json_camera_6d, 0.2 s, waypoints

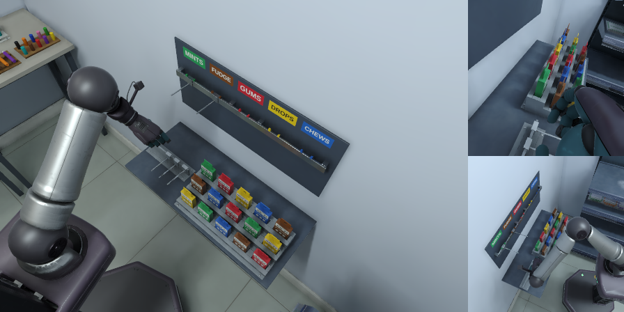R -262 -70 1173, 21 27 94, 76 55 -33, 18, tips 17 24 107, 17 70 108, 6 43 74, -10 41 66, -22 39 59. Base. Camera 1144, 4 -56 -83
{"arm": {"position": [-0.262, -0.070, 1.173], "rotation": [0.610, -0.787, 0.091, 0.763, 0.553, -0.334], "gripper": 0.018, "thumb": [0.017, 0.024, 0.107], "index": [0.017, 0.070, 0.108], "middle": [0.006, 0.043, 0.074], "ring": [-0.010, 0.041, 0.066], "little": [-0.022, 0.039, 0.059]}, "base": [0.000, 0.000, 0.000]}

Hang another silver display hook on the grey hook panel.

{"arm": {"position": [-0.269, -0.045, 1.236], "rotation": [0.630, -0.748, 0.208, 0.766, 0.554, -0.327], "gripper": 0.019, "thumb": [0.017, 0.023, 0.106], "index": [0.017, 0.070, 0.108], "middle": [0.006, 0.044, 0.073], "ring": [-0.010, 0.041, 0.066], "little": [-0.021, 0.039, 0.059]}, "base": [0.000, 0.000, 0.000]}
